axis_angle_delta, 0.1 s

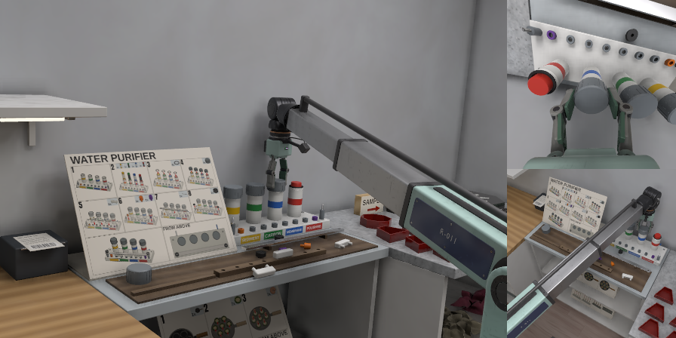R 991 -265 147, 0 0 -100, -25 97 0, 54. Base. Camera -327 943 495, 75 -63 -17, -64 -77 6

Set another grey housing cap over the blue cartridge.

position: 0.0 0.1 -0.1; rotation: 0.00 0.00 -1.00 37.5; gripper: 4.4
base: 0.0 0.0 0.0
